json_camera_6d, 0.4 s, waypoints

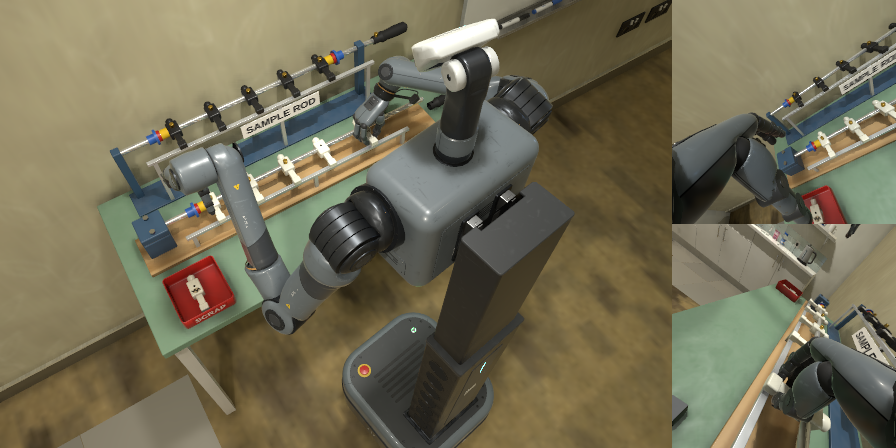R 102 -259 1689, 5 57 82, -84 46 -27, 13, tips 16 31 123, 25 62 125, 6 59 124, -14 43 56. L -312 -71 1262, 4 53 85, 63 65 -44, 96, tips 17 13 122, 29 -106 123, 6 -107 125, -18 -107 121. Base. Camera 1390, -4 -53 -85
{"right": {"position": [0.102, -0.259, 1.689], "rotation": [0.536, 0.675, -0.507, -0.843, 0.463, -0.275], "gripper": 0.013, "thumb": [0.016, 0.031, 0.123], "index": [0.025, 0.062, 0.125], "middle": [0.006, 0.059, 0.124], "ring": [-0.014, 0.043, 0.056]}, "left": {"position": [-0.312, -0.071, 1.262], "rotation": [0.778, -0.549, 0.304, 0.626, 0.647, -0.435], "gripper": 0.096, "thumb": [0.017, 0.013, 0.122], "index": [0.029, -0.106, 0.123], "middle": [0.006, -0.107, 0.125], "ring": [-0.018, -0.107, 0.121]}, "base": [0.000, 0.000, 0.000]}

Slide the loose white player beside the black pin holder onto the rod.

{"right": {"position": [0.084, -0.249, 1.684], "rotation": [0.534, 0.678, -0.505, -0.844, 0.460, -0.274], "gripper": 0.000, "thumb": [0.022, 0.063, 0.110], "index": [0.023, 0.043, 0.117], "middle": [0.006, 0.047, 0.118], "ring": [-0.013, 0.043, 0.056]}, "left": {"position": [-0.312, -0.070, 1.262], "rotation": [0.778, -0.549, 0.305, 0.626, 0.646, -0.437], "gripper": 0.096, "thumb": [0.017, 0.013, 0.122], "index": [0.029, -0.106, 0.123], "middle": [0.006, -0.107, 0.125], "ring": [-0.018, -0.107, 0.121]}, "base": [0.000, 0.000, 0.000]}
